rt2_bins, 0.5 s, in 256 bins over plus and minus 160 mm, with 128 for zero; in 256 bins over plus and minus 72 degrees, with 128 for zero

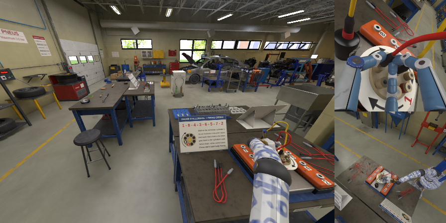R 771 -398 185, 50 -78 -37, -82 -57 7, 9, tips 0 -16 147, 7 9 143, -4 8 142. Base. Camera 28 174 752, 86 22 -46, 25 -97 0

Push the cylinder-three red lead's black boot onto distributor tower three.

0 124 127 115 133 131 128 235 128 128 128 128 128 128 128 128 128 128 128 128
